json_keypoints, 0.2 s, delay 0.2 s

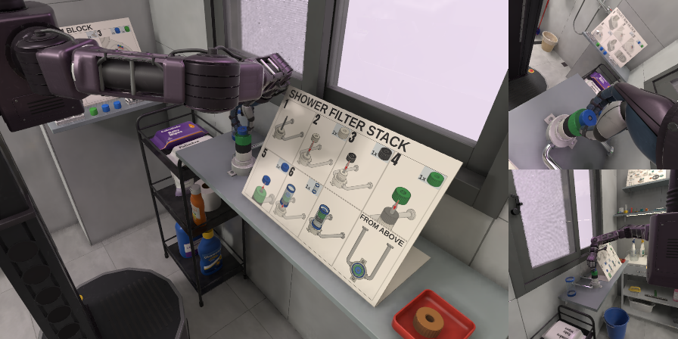R 460 -211 134, 0 0 -100, -15 99 0, 27, tips 13 18 105, 20 57 106, 5 57 106, -8 34 55, -18 33 50. Base. Camera -23 -885 587, 50 65 -58, 79 -61 -1
{"arm": {"points": [459.2, -211.1, 254.0, 463.1, -233.8, 133.9, 456.0, -187.8, 134.0], "thumb": [12.8, 18.1, 104.8], "index": [19.6, 57.3, 105.6], "middle": [5.5, 57.3, 105.9], "ring": [-8.4, 33.9, 55.5], "little": [-18.2, 33.2, 49.6]}, "base": [0.0, 0.0, 0.000]}

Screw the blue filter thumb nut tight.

{"arm": {"points": [459.8, -212.2, 252.9, 455.9, -225.5, 132.9, 463.5, -197.9, 133.0], "thumb": [13.8, 30.1, 102.8], "index": [19.6, 50.3, 104.6], "middle": [5.5, 52.5, 103.5], "ring": [-8.4, 33.9, 52.2], "little": [-17.2, 33.2, 47.6]}, "base": [0.0, -0.1, 0.000]}
